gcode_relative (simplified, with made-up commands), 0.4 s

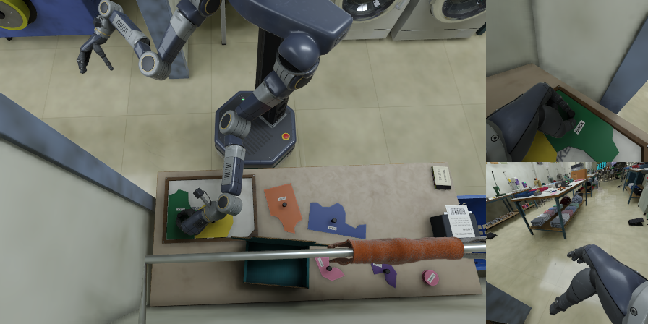R 499 -463 101, 44 55 -71, 78 -62 0, 96, tips 15 -12 123, 21 106 124, 4 106 125, -13 107 122, -28 104 102. L 658 225 26, 19 -65 -74, -97 -24 -4, 5, tips 15 -30 124, 16 -56 126, 6 -44 64, -10 -43 57, -22 -41 52. Base. Camera 592 498 1133, -22 -22 -95, -71 70 0

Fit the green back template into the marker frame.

T2 G91 G1 X0.1 Y-0.5 Z2.6 A0.0 B0.0 C0.0 S8.1
T2 M100 (thumb) -1.0 9.9 1.9
T2 M100 (index) -1.6 -10.1 2.6
